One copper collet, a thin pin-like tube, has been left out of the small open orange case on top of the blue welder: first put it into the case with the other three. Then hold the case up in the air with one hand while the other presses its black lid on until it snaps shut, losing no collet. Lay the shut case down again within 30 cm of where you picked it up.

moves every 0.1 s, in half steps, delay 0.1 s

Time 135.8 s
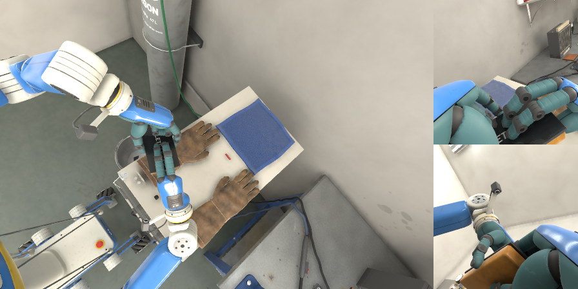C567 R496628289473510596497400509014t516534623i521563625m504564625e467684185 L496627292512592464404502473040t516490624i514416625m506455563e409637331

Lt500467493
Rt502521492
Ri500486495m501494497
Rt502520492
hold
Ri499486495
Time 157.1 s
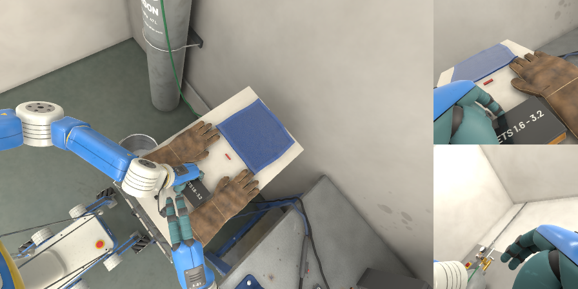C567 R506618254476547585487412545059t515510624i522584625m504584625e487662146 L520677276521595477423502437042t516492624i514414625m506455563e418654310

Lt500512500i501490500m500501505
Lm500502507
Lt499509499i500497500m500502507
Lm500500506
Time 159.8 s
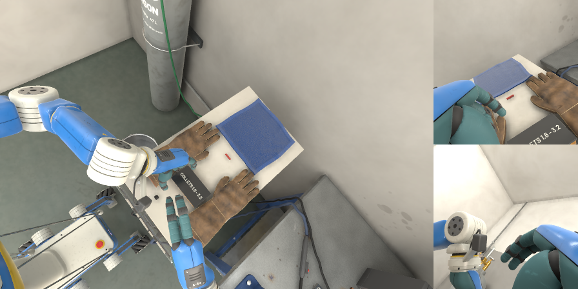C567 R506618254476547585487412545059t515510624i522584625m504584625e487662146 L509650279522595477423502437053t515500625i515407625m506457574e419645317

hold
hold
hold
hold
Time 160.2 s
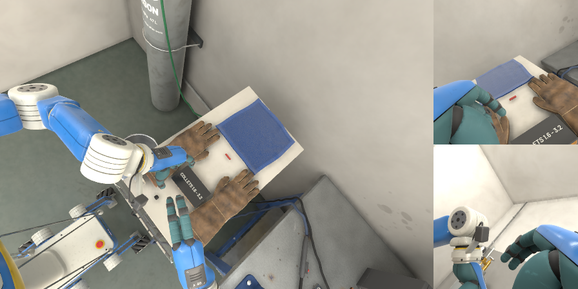C567 R507618254476547585487412545059t515510624i522584625m504584625e488662146 L508648279521595477423502437053t515500625i515407625m506457574e419644318

hold
hold
hold
hold
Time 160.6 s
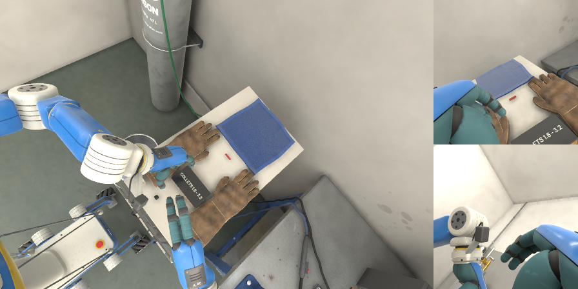C567 R507618254476547585487412545059t515510624i522584625m504584625e488662146 L508648279521595477423502437053t515500625i515407625m506457574e419644318

hold
hold
hold
hold
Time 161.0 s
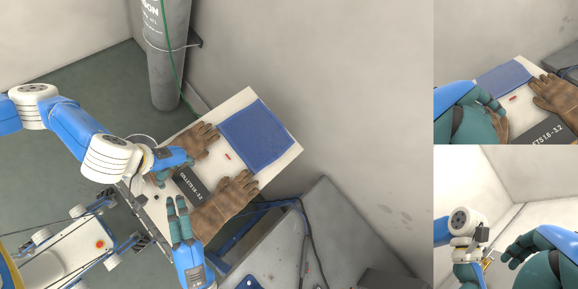C567 R507618254476547585487412545059t515510624i522584625m504584625e488662146 L508648279521595477423502437053t515500625i515407625m506457574e419644318

done
